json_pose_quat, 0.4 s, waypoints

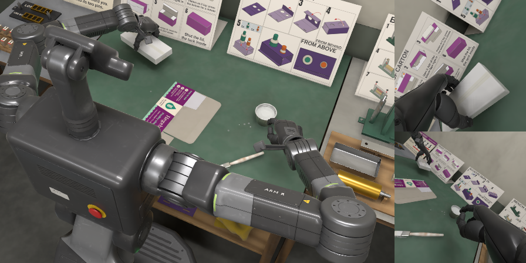R 369 -343 948, 17 19 -97, 91 35 23, 0, tips 32 78 95, 29 110 121, 5 40 64, -10 38 59, -22 37 54. L 645 249 886, 8 24 -97, -95 32 0, 79, tips 15 -2 125, 21 -95 126, 4 -96 125, -12 -96 122, -28 -91 109. Base. Camera -380 -425 1976, 54 24 -81, 42 -91 1
{"right": {"position": [0.369, -0.343, 0.948], "rotation": [0.015, 0.558, 0.820, 0.128], "gripper": 0.000, "thumb": [0.032, 0.078, 0.095], "index": [0.029, 0.110, 0.121], "middle": [0.005, 0.040, 0.064], "ring": [-0.010, 0.038, 0.059], "little": [-0.022, 0.037, 0.054]}, "left": {"position": [0.645, 0.249, 0.886], "rotation": [0.104, -0.579, 0.805, 0.076], "gripper": 0.079, "thumb": [0.015, -0.002, 0.125], "index": [0.021, -0.095, 0.126], "middle": [0.004, -0.096, 0.125], "ring": [-0.012, -0.096, 0.122], "little": [-0.028, -0.091, 0.109]}, "base": [0.000, 0.000, 0.000]}

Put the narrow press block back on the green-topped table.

{"right": {"rotation": [0.015, 0.558, 0.820, 0.124], "thumb": [0.033, 0.078, 0.095], "index": [0.029, 0.109, 0.121]}, "left": {"position": [0.689, 0.281, 0.873], "rotation": [0.094, -0.680, 0.721, 0.090], "gripper": 0.064, "thumb": [0.014, -0.042, 0.120], "index": [0.021, -0.072, 0.126], "middle": [0.004, -0.084, 0.125], "ring": [-0.012, -0.088, 0.122], "little": [-0.028, -0.093, 0.109]}}
